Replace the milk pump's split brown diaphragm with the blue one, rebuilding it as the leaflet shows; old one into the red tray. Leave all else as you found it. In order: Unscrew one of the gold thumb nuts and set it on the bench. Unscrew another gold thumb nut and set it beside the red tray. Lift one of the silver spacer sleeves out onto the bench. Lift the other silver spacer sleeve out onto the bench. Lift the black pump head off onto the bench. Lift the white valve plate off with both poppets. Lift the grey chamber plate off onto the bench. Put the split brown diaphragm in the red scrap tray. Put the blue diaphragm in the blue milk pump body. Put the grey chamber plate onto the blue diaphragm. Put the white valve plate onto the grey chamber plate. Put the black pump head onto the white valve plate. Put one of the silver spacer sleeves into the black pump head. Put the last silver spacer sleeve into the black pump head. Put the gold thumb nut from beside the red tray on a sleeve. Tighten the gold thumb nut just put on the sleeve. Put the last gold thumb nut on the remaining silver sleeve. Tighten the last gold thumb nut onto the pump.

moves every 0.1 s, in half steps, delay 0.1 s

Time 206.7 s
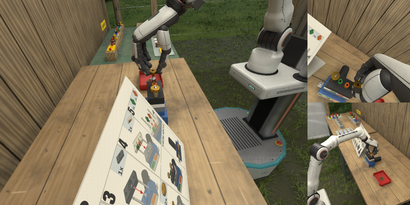C539 R495561373500600500400500503021t522544677i530585678m506587678r482580673l461583655e616490433

R501498506
hold
R500498504
R497498503
hold
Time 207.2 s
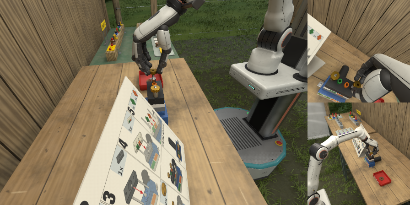C539 R495561374500600500400500503021t522544677i530586678m506587678r482580673l461583655e616490433

R498498501
R501496502t500511497i499494499
R503496501t500513497
Rm500495498
Rt500511497m500496498
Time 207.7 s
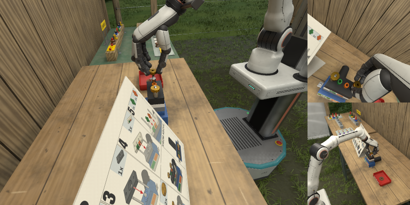C539 R494561373500600500400500503021t522544677i530585678m506586678r482580673l461583655e615490433

R502498504t500509498i500495498
R502498504
hold
R503500501
R503502501
